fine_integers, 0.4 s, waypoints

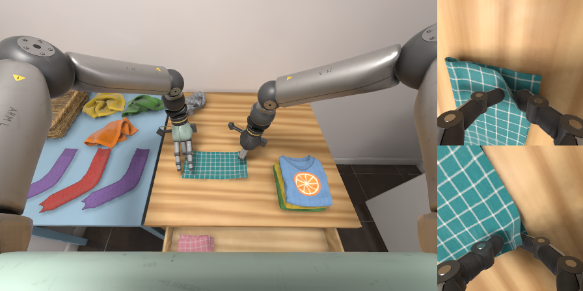R 524 -101 827, 0 14 -99, 89 -45 -6, 12, tips 0 -16 145, 23 94 136, 0 14 146, -23 90 139. L 527 121 829, -31 -13 -94, 95 -3 -31, 11, tips 0 15 145, 23 -92 137, 0 -14 146, -23 -95 136. Base. Head 0 54. Camera 129 0 1445, 58 0 -82, 0 -100 0
52387,-10105,82744,-25791,-15739,-1096,1191,0,-1584,14462,2303,9401,13642,0,1377,14598,-2303,9035,13853,52726,12132,82852,-21166,-20933,4739,1139,0,1543,14460,2303,-9188,13743,0,-1365,14627,-2303,-9468,13594,0,0,0,10,9500

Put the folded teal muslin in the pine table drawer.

52390,-10092,82748,-25788,-15740,-1096,3676,0,-2871,14488,2303,10001,13142,0,2608,14642,-2303,10133,12967,52728,12124,82860,-21168,-20932,4742,3642,0,2843,14460,2303,-10164,13008,0,-2571,14631,-2303,-10268,12894,2,-1,0,26,9502
